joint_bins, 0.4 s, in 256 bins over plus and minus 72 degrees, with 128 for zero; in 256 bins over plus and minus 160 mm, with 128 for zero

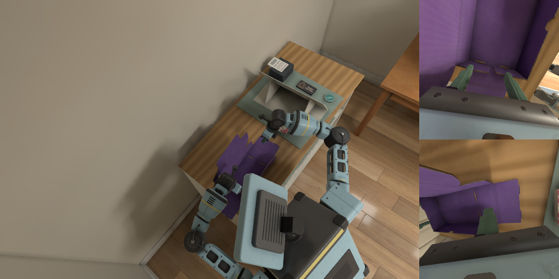R joints 116 60 -70 94 101 -87 24, 556 -317 107, 12 35 -93, 21 -92 -32, 0. L joints 123 16 -82 96 90 -89 0, 499 -8 80, 5 -15 -99, -98 -18 -3, 69. Torso joints 321. Base. Camera 122 207 1562, 41 -20 -89, -68 -72 -16

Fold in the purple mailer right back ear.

126 106 129 74 136 120 98 1 128 128 128 128 128 128 128 166 128 128 128 128
